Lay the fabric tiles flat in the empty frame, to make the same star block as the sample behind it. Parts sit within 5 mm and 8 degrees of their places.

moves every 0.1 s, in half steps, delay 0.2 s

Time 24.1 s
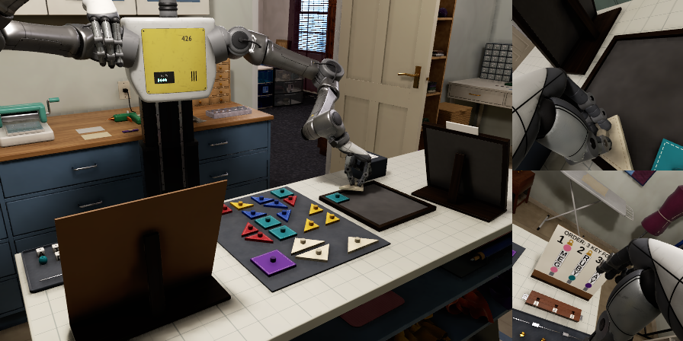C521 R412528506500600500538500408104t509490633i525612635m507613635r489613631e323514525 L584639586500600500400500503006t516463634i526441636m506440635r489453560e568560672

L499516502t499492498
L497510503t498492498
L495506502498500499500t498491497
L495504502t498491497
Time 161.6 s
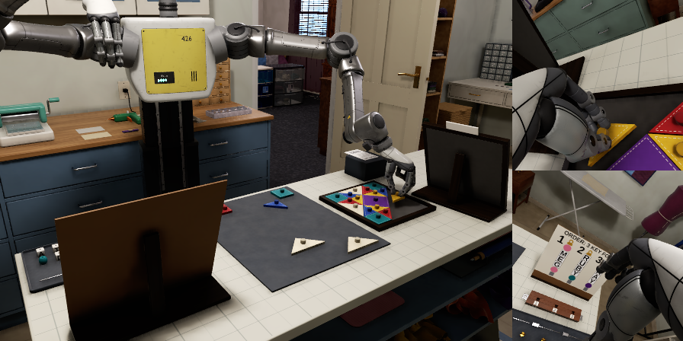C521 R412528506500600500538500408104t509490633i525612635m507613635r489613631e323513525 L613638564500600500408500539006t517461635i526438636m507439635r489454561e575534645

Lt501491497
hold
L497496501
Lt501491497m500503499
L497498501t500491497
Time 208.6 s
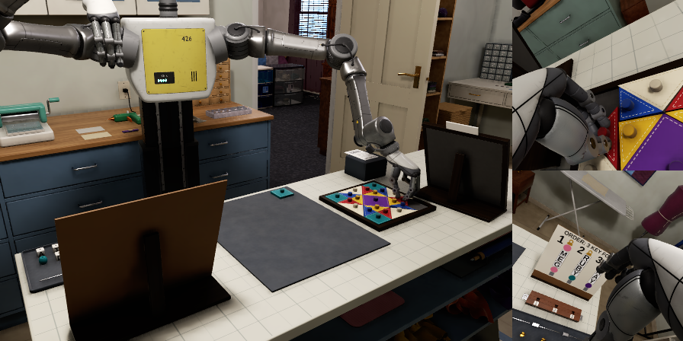C521 R412528506500600500538500408104t509490633i525612635m507613635r489613631e323514525 L619644569500600500418500557008t516463634i526437636m507440635r489454560e575535647

L497492501t499507500i500492500m500488500r500502505
L497484501t499506500i499493500m500490500r500503507
L497476501i499497500m500495500r500503507
L490470503500504500500r500501506
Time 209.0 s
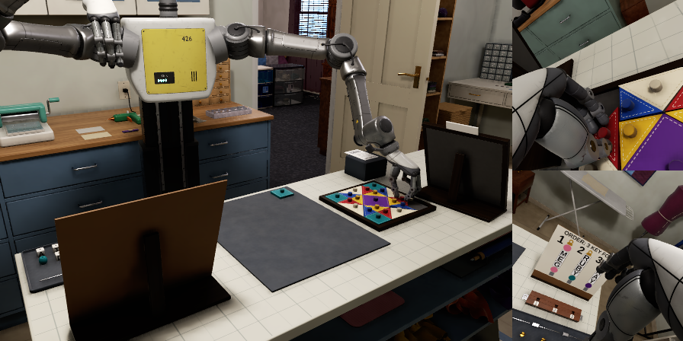C521 R412528506500600500538500408104t509490633i525612635m507613635r489613631e323514525 L619643569500600500418500557020t516467634i526430636m507431635r489455563e575535647

L476470506500510500500i500501500r500500504
L453478511500518500500
L427484514500528500500r500500502
L400490517500538500500r500500501
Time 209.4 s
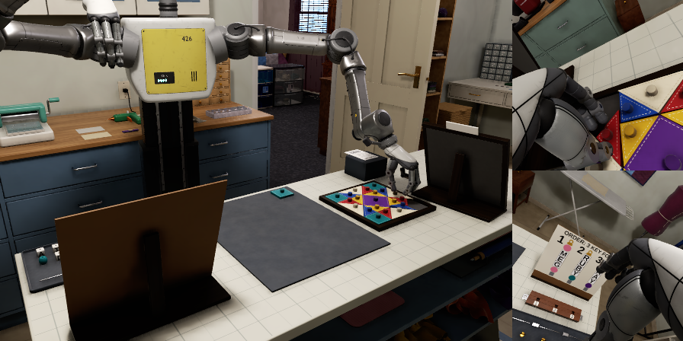C521 R412528506500600500538500408104t509490633i525612635m507613635r489613631e323514525 L615638569500600500421500561024t515470634i525429636m507429635r489457570e575531650

L382494521500546500500
L372498523499550502500e500488534
L370500525499552502500
L368500524501552503500
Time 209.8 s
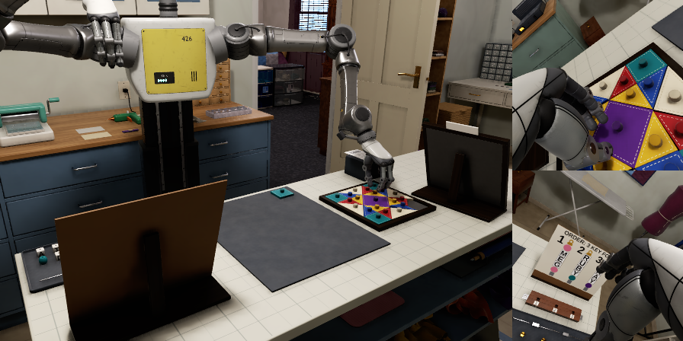C521 R412528506500600500538500408104t509490633i525612635m507613635r489613631e323514525 L593636573501600500442501582024t515470634i526429636m507429635r489457571e575528659

L368500524501552503500
L368500524501552503500
L368500524499552502500
L368500524499552502500
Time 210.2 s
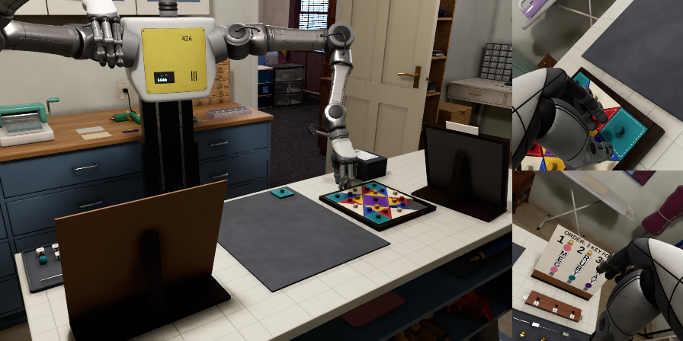C521 R412528506500600500538500408104t509490633i525612635m507613635r489613631e323513525 L565636578501600500478500597024t515470634i526429636m507429635r489457571e575526665

L368502524501552503500e503508480
L375506522501550503500e504512467
L391512520501544503500e503518463
L415514516501534503500
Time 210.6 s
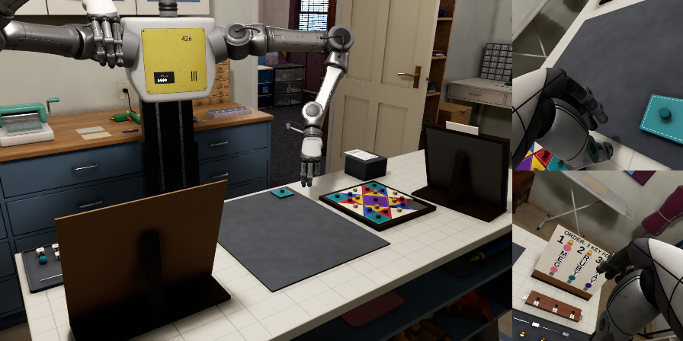C521 R412528506500600500538500408104t509490633i525612635m507613635r489613631e323514525 L537637583501600500516500599024t515470634i526429636m507429635r489457571e575528665

L441514510501522503500
L465512508499514502500
L485506505500506500500
hold
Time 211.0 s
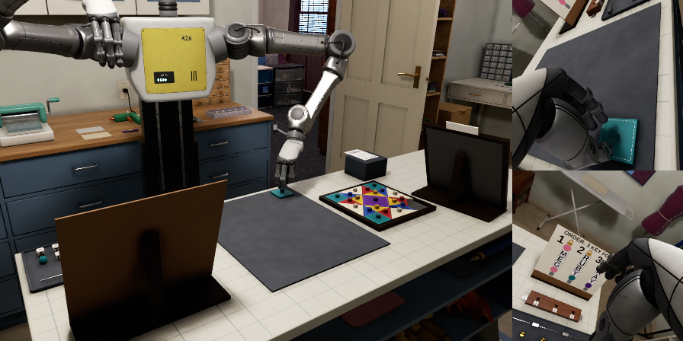C521 R412528506500600500538500408104t509490633i525612635m507613635r489613631e323513525 L521640586500600500537500593024t515470634i526429636m507429635r489457571e575532658

hold
hold
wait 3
L501500503
hold
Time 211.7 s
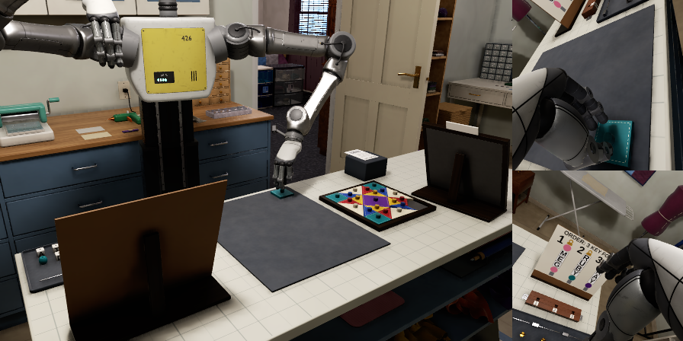C521 R412528506500600500538500408104t509490633i525612635m507613635r489613631e323513525 L520640586500600500538500592024t515470634i526429636m507429635r489457571e575533657

hold
hold
L504492499500494500500
L513484498500484500500
L525482496500474500500
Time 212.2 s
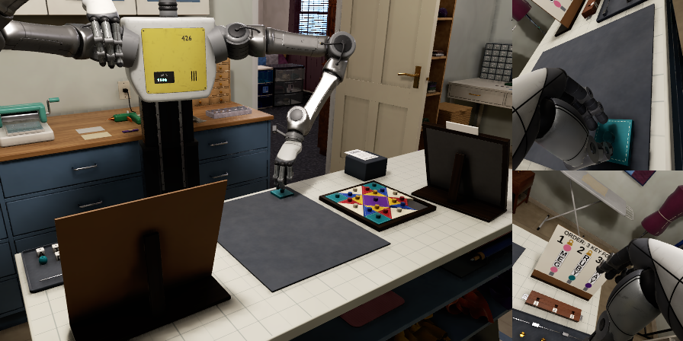C521 R412528506500600500538500408104t509490633i525612635m507613635r489613631e323513525 L520641586500600500538500592024t515470634i526429636m507429635r489457571e575533658

L534484495500464500500
L545488493498454499500
L550490493498446499500
L551486493500444500500e499496502
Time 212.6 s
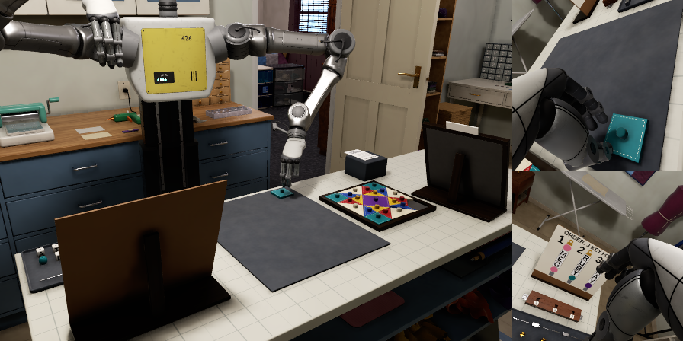C521 R412528506500600500538500408104t509490633i525612635m507613635r489613631e323513525 L526637585500600501520500598024t515470634i526429636m507429635r489457571e575531661

L551482493501446498500e501492498
L552482491501446498500e500496494
L550482491499444497500e502498490
L550480491499444497500
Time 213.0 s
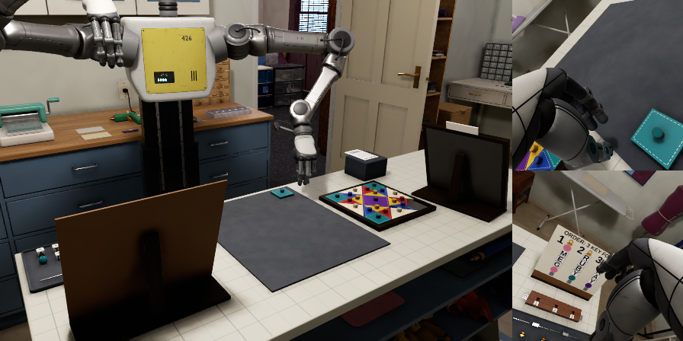C521 R412528506500600500538500408104t509490633i525612635m507613635r489613631e323513525 L537635583499600500480500598024t515470634i526429636m507429635r489457571e575530663

L552480491501446498500
L552478491501446498500
L550480491501444498500
L550480491501444498500
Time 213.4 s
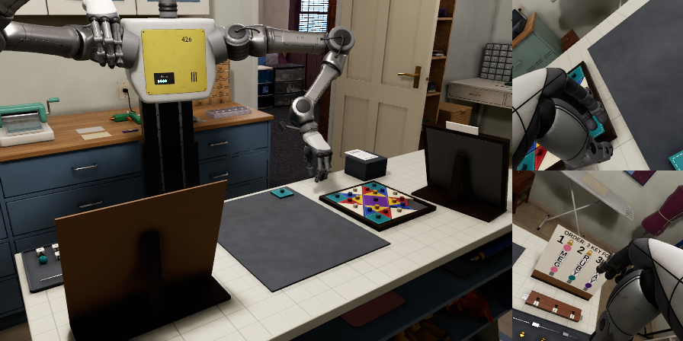C521 R412528506500600500538500408104t509490633i525612635m507613635r489613631e323514525 L549631581499600500442500581024t515470634i526429636m507429635r489457571e575529662

L550480491501446498500e502496467
L550480491501446498500
L552480491501444498500
L552482491501444498500
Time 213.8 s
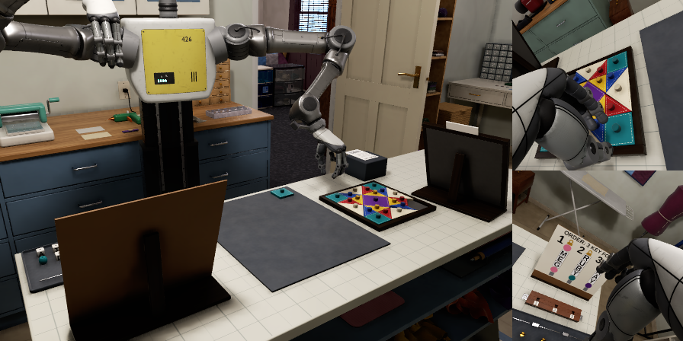C521 R412528506500600500538500408104t509490633i525612635m507613635r489613631e323514525 L560627579499600500414499551024t515470634i526429636m507429635r489457571e575528658

L550480491501444498500
L550480491501446498500
L550480491500446500500e499498461
L553478490500444500500e497496461
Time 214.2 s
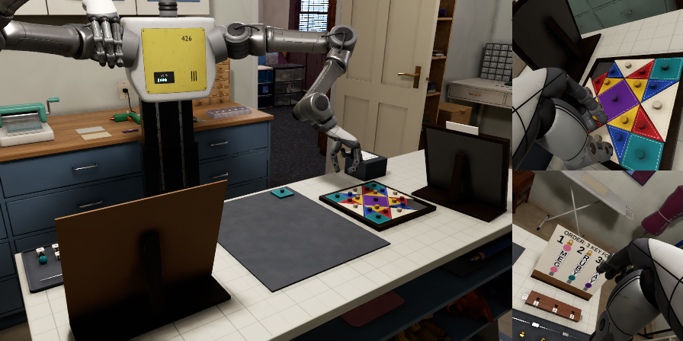C521 R412528506500600500538500408104t509490633i525612635m507613635r489613631e323513525 L572623577500600500401500511024t515470634i526429636m507429635r489457571e575528652

L553478490501444498500e497502456
L551480489501446498500e496504454
L550480491501446498500
L552480491501446498500
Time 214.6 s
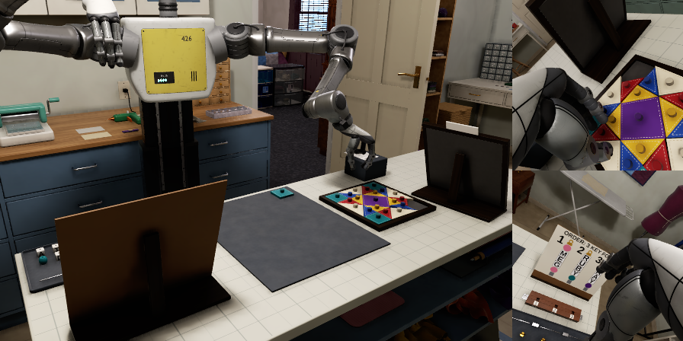C521 R412527506500600500538500408104t509490633i525612635m507613635r489613631e323513525 L584619575499600499405499470024t515470634i526429636m507429635r489457571e575528645

L552480491500446500500
L552478491500446500500
L550480493501446498500
L550480493503446499500
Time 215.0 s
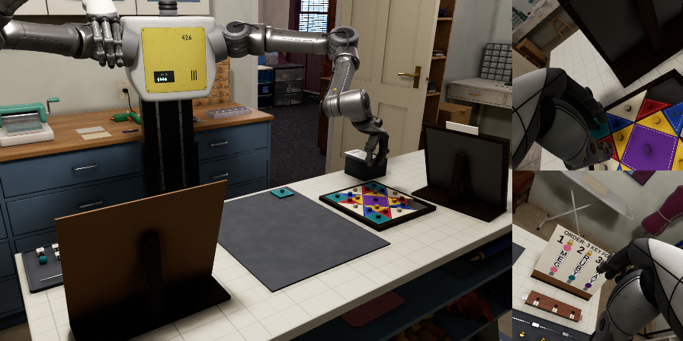C521 R412528506500600500538500408104t509490633i525612635m507613635r489613631e323513525 L596615572499600499425499434024t515470634i526429636m507429635r489457571e574529637

L552478491501444498500
L552480491501444498500
L550482493501448498500
L543482492501454498500
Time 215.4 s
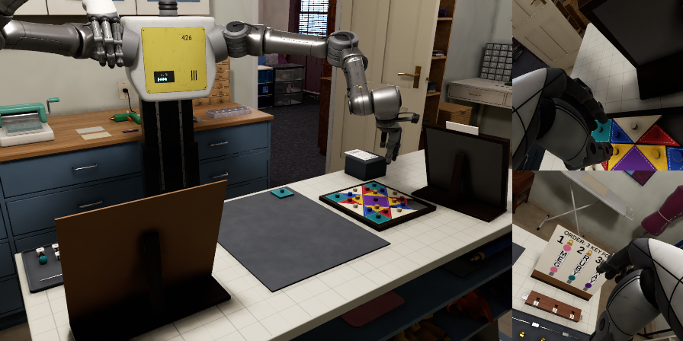C521 R412528506500600500538500408104t509490633i525612635m507613635r489613631e323513525 L607611570500600500459500409024t515470634i526429636m507429635r489457571e571532627

L536482496501462498500
L524488498501472498500
L515490501499482497500
L506494502
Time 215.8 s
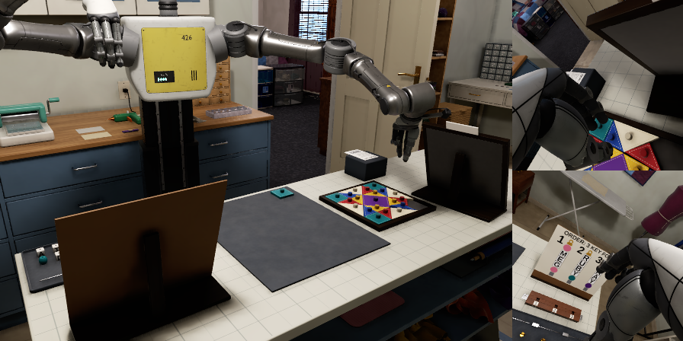C521 R412528506500600500538500408104t509490633i525612635m507613635r489613631e323513525 L617608568499600500493500400024t515470634i526429636m507429635r489457571e566536613

hold
hold
hold
hold
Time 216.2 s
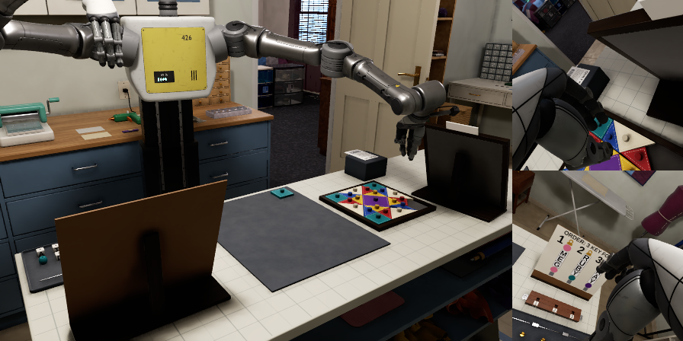C521 R412528506500600500538500408104t509490633i525612635m507613635r489613631e323513525 L620607568500600500502500400024t515470634i526429636m507429635r489457571e563537608

hold
L494498504
hold
L494496504
hold
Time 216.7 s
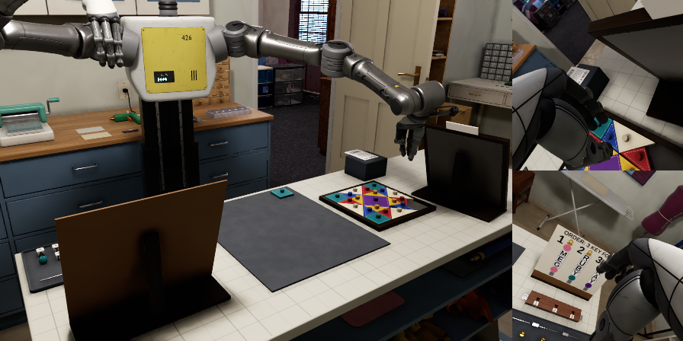C521 R412528506500600500538500408104t509490633i525612635m507613635r489613631e323513525 L619607568500600500501500400024t515470634i526429636m507429635r489457571e563537608

hold
hold
R497502501e505510498 L497500503e493504485
R497512501e505520498 L497510503e493514485
R497526501e503530497 L497524503e495528485
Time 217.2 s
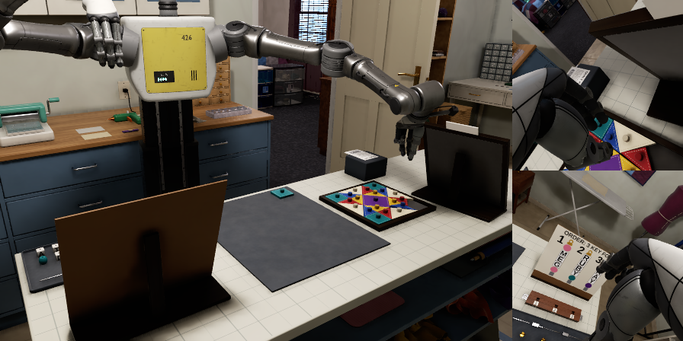C521 R412528506500600500538500408104t509490633i525612635m507613635r489613631e323513525 L619607568500600500501500400024t515470634i526429636m507429635r489457571e564537609

R499538502e503538499 L497536503e492542486
R499542504e501542498 L497542503e490548486
R499536504e501538498 L497536503e490542486
R497528501e502532501 L496526505e494534487
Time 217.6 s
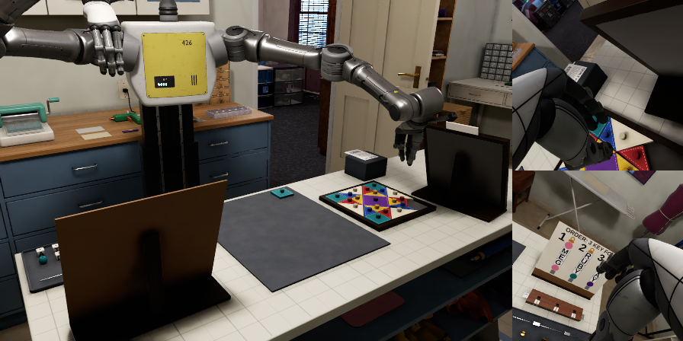C521 R412533506500600500538500408104t509490633i525612635m507613635r489613631e323519525 L619613568500600500501500400024t515470634i526429636m507429635r489457571e563542608

R497524501e503530499 L496522505e495532490
R497526503e504532499 L494526504e494534487
R499524504e503530497 L495524502e494532487
R499524502e504528499 L497522503e494532487
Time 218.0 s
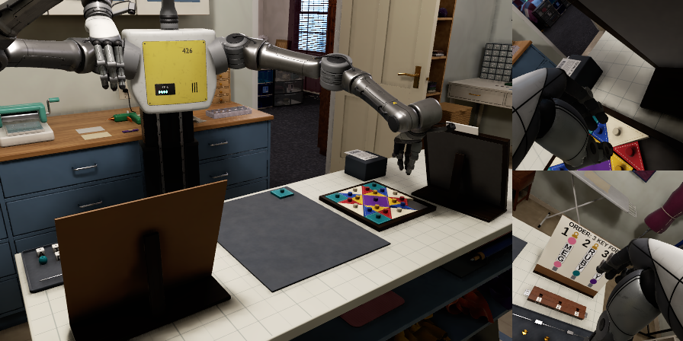C521 R412541506500600500538500408104t509490633i525612635m507613635r489613631e323526525 L619620568500600500501500400024t515470634i526429636m507429635r489457571e563549608

R497528501e504532499 L497524503e494534487
R497526501e503532499 L497526503e494534487
R497530501e503534499 L497530503e494536487
R497532501e503536499 L497532503e494540487
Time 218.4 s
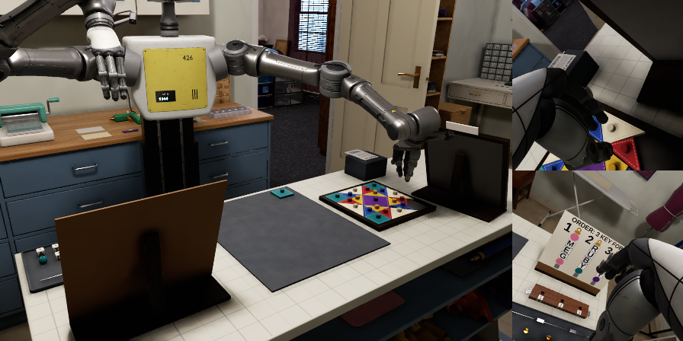C521 R412547506500600500538500408104t509490633i525612635m507613635r489613631e323532525 L619626568500600500501500400024t515470634i526429636m507429635r489457571e563555608

R499532504e504538499 L497530503e494540487
R499534504e504538499 L497530503e494540487
R499534504e503538499 L497530503e493542489
R497528501e503534497 L495528502e495536490
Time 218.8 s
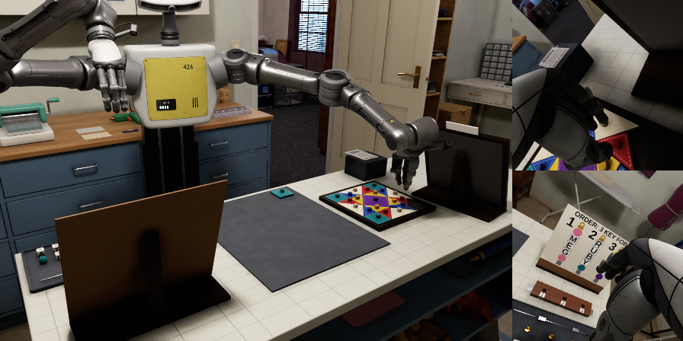C521 R412554506500600500538500408104t509490633i525612635m507613635r489613631e323539525 L619634568500600500501500400024t515470634i526429636m507429635r489457571e563562608

R497516501e508528496 L495516502e498528493
hold
hold
hold
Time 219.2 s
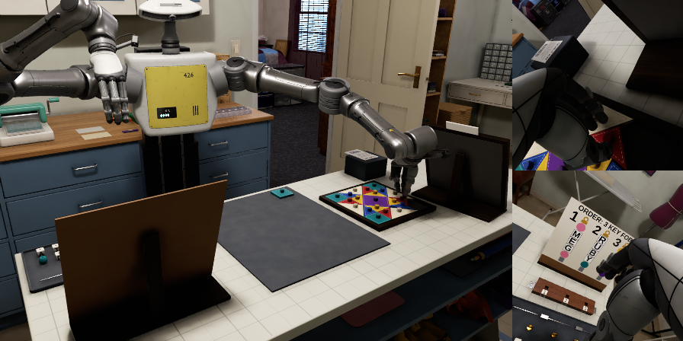C521 R412560506500600500538500408104t509490633i525612635m507613635r489613631e323546525 L619640568500600500501500400024t515470634i526429636m507429635r489457571e563568608

hold
hold
L496512505t501497500i500504500m500502501
L493524506t501495500i500506500m500504501
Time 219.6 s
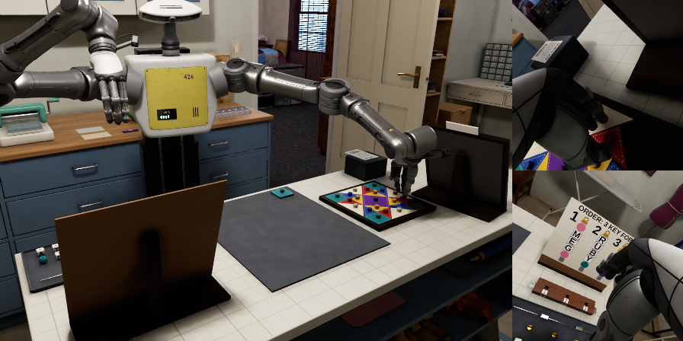C521 R412560506500600500538500408104t509490633i525612635m507613635r489613631e323546525 L619640568500600500501500400024t515470634i526429636m507429635r489457571e564569608

L494522504t501495500i500506500m500505500
L497512503t501495500i500506500m500506500
L497504503t501496500i500506500m500506500
Lt501496500i500506500m500505500
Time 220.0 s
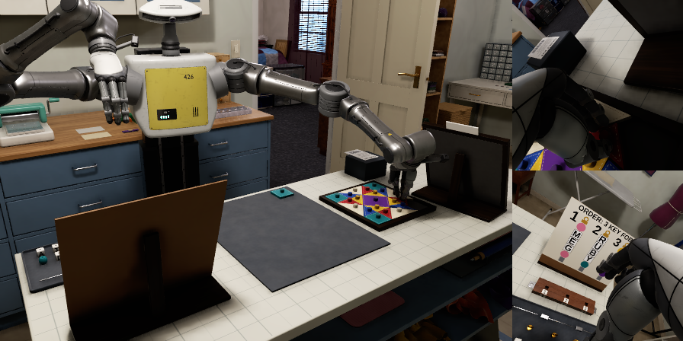C521 R412560506500600500538500408104t509490633i525612635m507613635r489613631e323546525 L619644568500600500501500400016t516465634i526434636m507433636r489457571e563571608

Lt500501500i500507500m500506500
Li500502499m500506500
L497502503m500506500
Lt501492498i499505498m500501498
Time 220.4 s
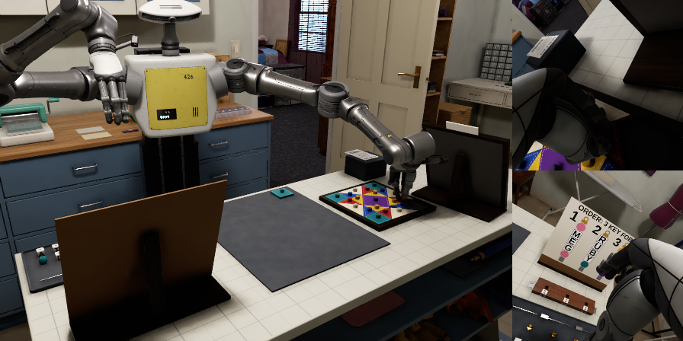C521 R412560506500600500538500408104t509490633i525612635m507613635r489613631e323546525 L619644568500600500501500400008t516464635i526439637m507439636r489457571e563571608

Lt502487497i499507498m500501498r500500497
L497498501t502487497
L497488501t501488497r500500497
L497474501t501491498r500500497
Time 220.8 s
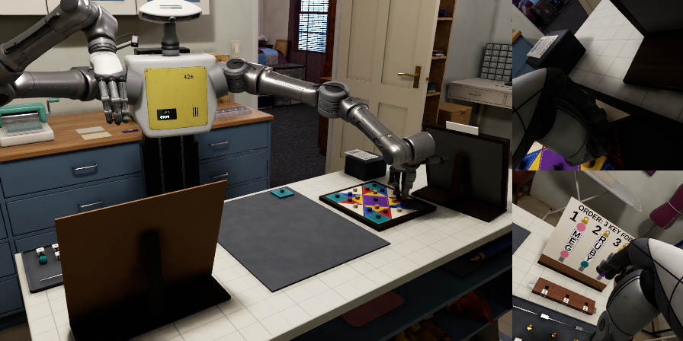C521 R412560506500600500538500408104t509490633i525612635m507613635r489613631e323546525 L619644569500600500501500400006t516464635i526441636m507442635r489457571e563571608

L497460503t501493498i498506498r500500497
L496456505t501493498r500500497
L497468503500508500500r500499497
L497482501500520500500
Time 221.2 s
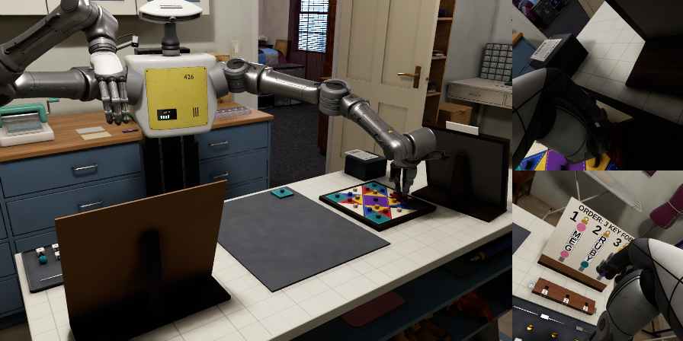C521 R412560506500600500538500408104t509490633i525612635m507613635r489613631e323546525 L619640568500600500501500400005t516463635i527441636m507441635r489457566e564569610

L499492502500534500500
L499496504500546500500t501492498r500499499
L499496504500556500500t501491497e519476541
L499498502500564500500t501490497i498507498r500499499
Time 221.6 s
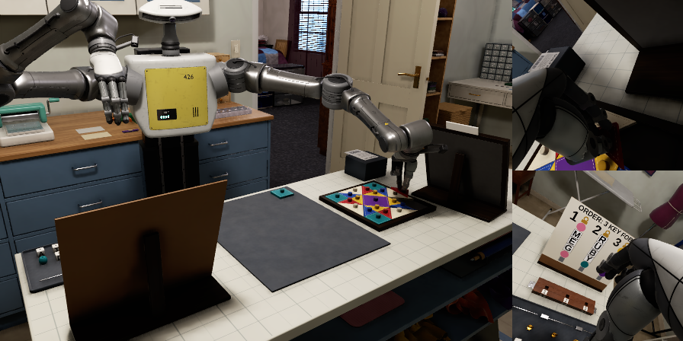C521 R412560506500600500538500408104t509490633i525612635m507613635r489613631e323546525 L619635568500600500487500401006t516463635i527441636m507441635r489456564e567565615

L497498501500566500500t501490497m500503499r500499498
L497498501499566502500t501490497
L499498502497566501500t501490497r500499498
L499498502498566499500t501490497
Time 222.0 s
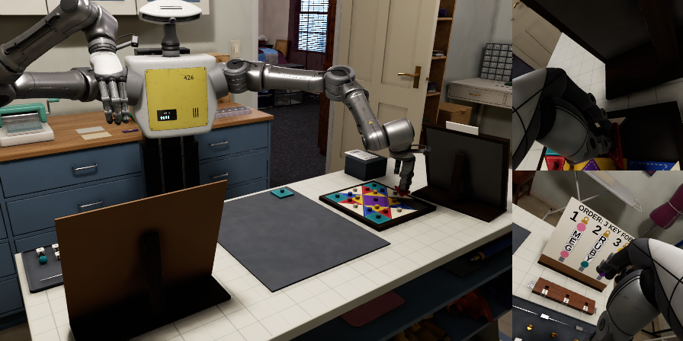C521 R412560506500600500538500408104t509490633i525612635m507613635r489613631e323546525 L619635568500600501444501417005t516463634i527441636m507441635r489455562e572560627

L499498502498566499500
L499496502498568499500e507476551
L499496502500568500500
L499496502499566502500
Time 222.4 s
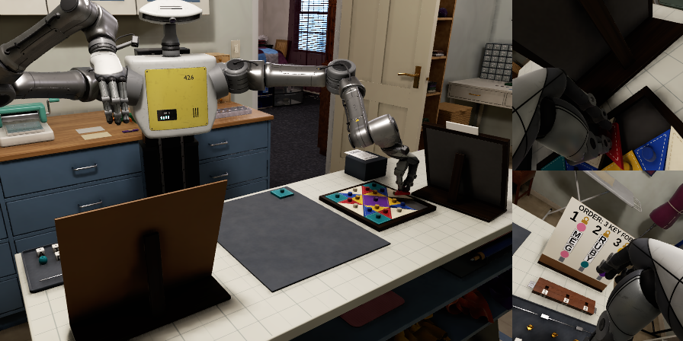C521 R412560506500600500538500408104t509490633i525612635m507613635r489613631e323546525 L619635568500600500411500455005t516463634i527441637m507441635r489454560e574556640

L501498503497566501500
L502498501497566501500
L502498501497566501500
L502496501497564501500
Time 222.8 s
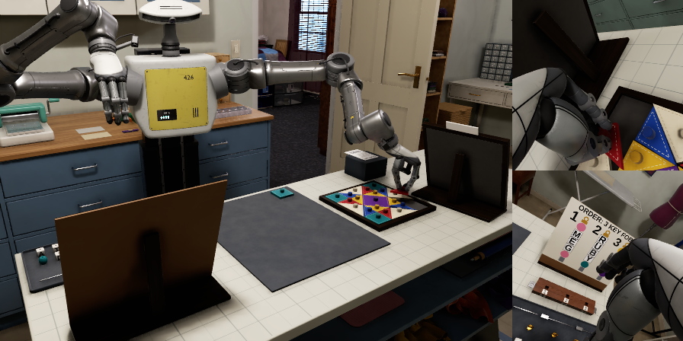C521 R412560506500600500538500408104t509490633i525612635m507613635r489613631e323546525 L619635568500600501400500505005t516463634i527441637m507441635r489454560e575551652

L499500502497558501500
L499502502496548499500
L501510503498534499500
L502514501497520501500
